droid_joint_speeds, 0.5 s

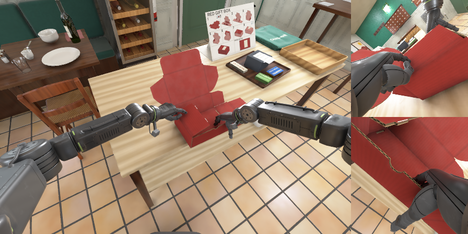R joints 71 45 -102 79 80 -34 7, 561 -218 803, -15 -2 -99, 84 52 -14, 81, tips 13 -10 103, 18 88 105, 3 90 105, -11 90 102, -23 87 86. L joints 51 30 -74 84 61 -22 -4, 577 2 862, 24 -31 -92, -55 73 -39, 0, tips 28 -65 80, 25 -92 102, 4 -34 54, -9 -32 50, -18 -32 46. Torso joints 752. Base. Head 0 50. Camera 127 1 1418, 64 0 -77, 0 -100 0

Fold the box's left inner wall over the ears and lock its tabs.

[0.00, 0.13, 0.05, 0.30, -0.73, 0.19, 0.74, 0.00, 0.000, 0.000, 0.000, 0.000, 0.000, 0.000, -0.001, 0.005, 0.000, 0.000, 0.000, 0.000, 0.000, 0.000, 0.000, -0.01, 0.01, 0.01, 0.03, -0.03, -0.01, 0.03, 1.00, 0.000, 0.000, 0.000, -0.002, -0.002, -0.001, 0.000, 0.000, 0.000, 0.000, 0.000, 0.000, 0.000, 0.000, 0.000, 0.000, 0.000, 0.000, 0.000, 0.00, 0.00]
